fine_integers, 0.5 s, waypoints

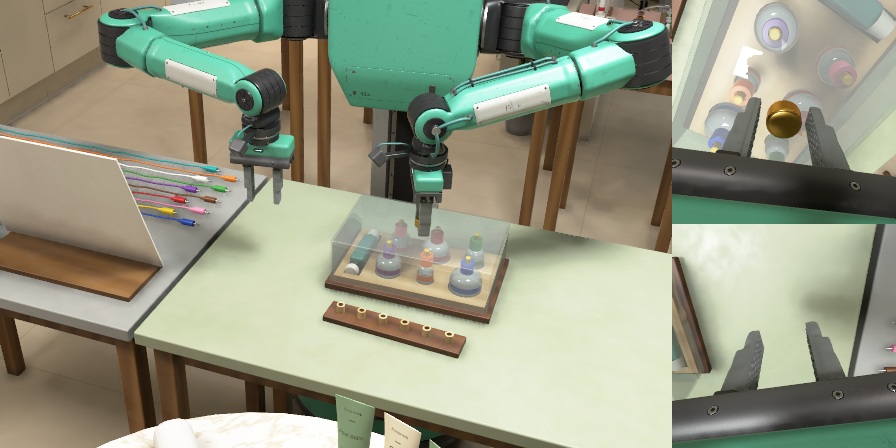R 543 -195 141, 0 0 -100, 1 -100 0, 40. L 543 106 124, 0 0 -100, -98 -21 0, 42. Base. Camera 1887 216 959, -83 -17 -53, -21 98 1
54294,-19473,14146,-31372,-116,-7,3994,54329,10610,12446,-24446,19703,19,4212,0,0,0

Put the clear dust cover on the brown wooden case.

54317,-19477,14138,-31373,-116,-3,3994,53086,12194,16671,-24438,19707,22,4212,2,1,-2
